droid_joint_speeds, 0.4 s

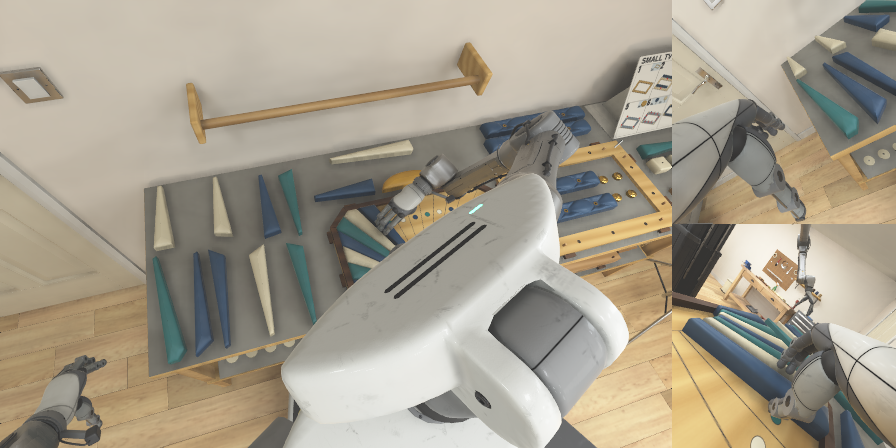R joints 13 76 -80 76 -3 61 20, 326 -433 863, 10 43 -90, 6 90 44, 45, tips 13 18 134, 25 80 136, 7 80 135, -11 80 131. L joints 30 88 -79 118 9 -18 70, 481 397 974, 0 0 -100, -91 42 0, 104, tips 9 10 133, 25 -112 135, 6 -113 135, -11 -113 131. Torso joints 911. Base. Camera 108 93 1839, 31 -37 -88, -71 -70 4

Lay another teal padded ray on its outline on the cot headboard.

[0.02, -0.02, 0.01, 0.01, -0.01, 0.01, 0.00, 0.55, 0.001, 0.006, 0.000, 0.000, 0.000, 0.000, 0.000, 0.000, 0.000, 0.000, 0.000, 0.000, 0.00, 0.00, 0.00, 0.00, 0.00, 0.00, 0.00, 0.00, 0.000, 0.000, 0.000, 0.000, 0.000, 0.000, 0.000, 0.000, 0.000, 0.000, 0.000, 0.000, 0.000, 0.000, 0.000, 0.000]
